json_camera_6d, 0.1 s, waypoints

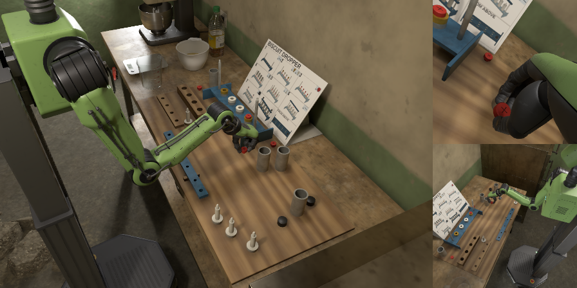R 99 17 1267, 0 75 66, 90 -28 32, 17, tips 15 31 124, 24 62 125, 6 63 125, -10 43 56. Base. Camera 969, 0 -75 -66
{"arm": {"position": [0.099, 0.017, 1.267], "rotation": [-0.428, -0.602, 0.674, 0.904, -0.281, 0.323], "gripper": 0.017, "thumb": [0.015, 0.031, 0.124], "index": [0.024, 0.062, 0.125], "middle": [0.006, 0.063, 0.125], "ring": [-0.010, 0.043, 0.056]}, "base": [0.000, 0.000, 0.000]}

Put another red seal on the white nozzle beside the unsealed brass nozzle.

{"arm": {"position": [0.099, 0.016, 1.267], "rotation": [-0.418, -0.608, 0.675, 0.909, -0.276, 0.313], "gripper": 0.002, "thumb": [0.017, 0.043, 0.121], "index": [0.023, 0.056, 0.124], "middle": [0.006, 0.059, 0.123], "ring": [-0.010, 0.043, 0.056]}, "base": [0.000, 0.000, 0.117]}
